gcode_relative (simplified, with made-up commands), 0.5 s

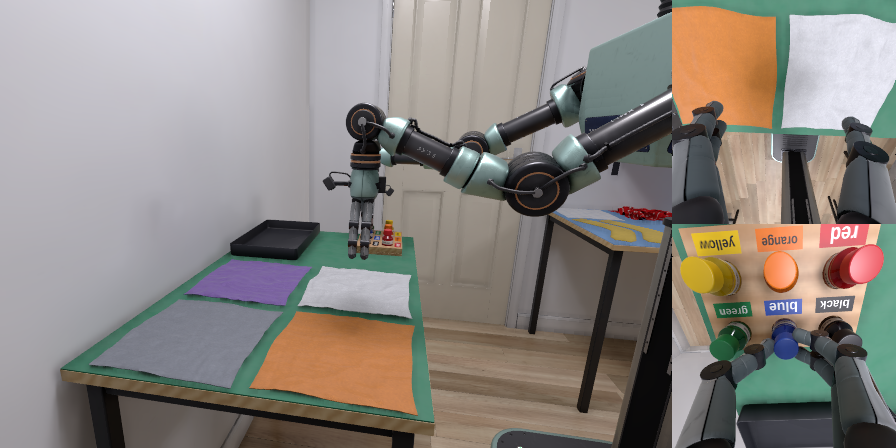R 647 -396 76, 0 0 -100, 0 100 0, 18, tips 0 -17 145, 12 17 146, -12 18 146. L 613 126 170, 0 0 -100, 0 -100 0, 126, tips 0 75 145, 12 -74 147, -12 -74 147. Base. Camera 542 849 386, 17 -96 -24, -98 -18 2

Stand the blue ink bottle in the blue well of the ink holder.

T1 G91 G1 X0.2 Y-0.2 Z-3.6 A0.0 B0.0 C0.0 S2.9
